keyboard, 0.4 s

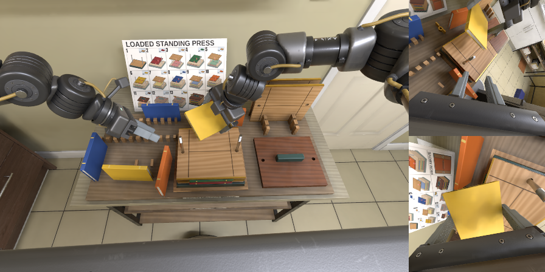R 35 526 424, -31 91 25, 49 39 -78, 105. L -148 472 315, 67 74 3, 48 -41 -77, 38. Base. Camera 723, 0 84 55, 100 0 0

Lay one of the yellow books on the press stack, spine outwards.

R> a5 f43 s4 k11 e18 l9 x11 L> a61 f47 s25 i12 e20 j8
